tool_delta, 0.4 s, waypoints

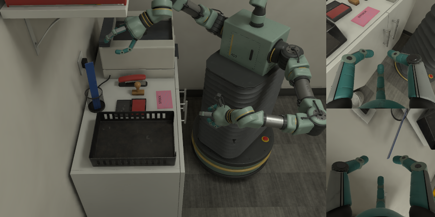R -208 712 1061, -84 51 -17, 24 8 -97, 65, tips 0 -41 147, 35 21 147, -35 20 147. L 195 1034 965, -51 59 63, 52 -37 77, 38, tips 0 27 147, 24 -13 147, -24 -14 146. Camera 1876, 0 72 70, 100 1 0

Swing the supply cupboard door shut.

done
